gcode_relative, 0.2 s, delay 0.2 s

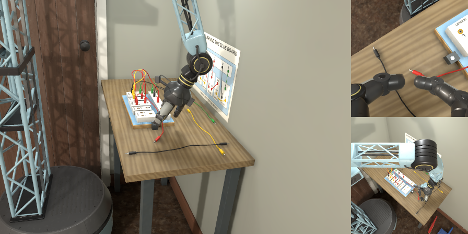R 478 -358 93, -44 10 -89, 48 86 -14, 14, tips 0 -20 158, 30 122 159, 0 17 160, -30 125 157. Camera 265 -1342 616, 24 86 -44, 97 -23 8

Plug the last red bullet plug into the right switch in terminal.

G91 G1 X-0.6 Y2.2 Z-2.3 A-3.3 B-3.8 C-19.0 S13.7
